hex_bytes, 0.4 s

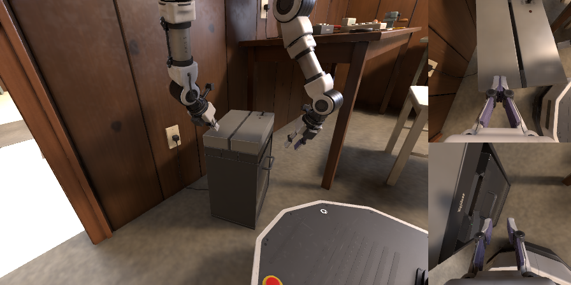R 287 387 680, -25 89 39, 96 29 -3, 30. L -17 285 671, 34 77 54, 85 0 -53, 0. Camera 770, -3 46 89, 100 7 0

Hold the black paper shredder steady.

6F2781A778EE8EDB58AFF7CB80B8488008007FFFF5
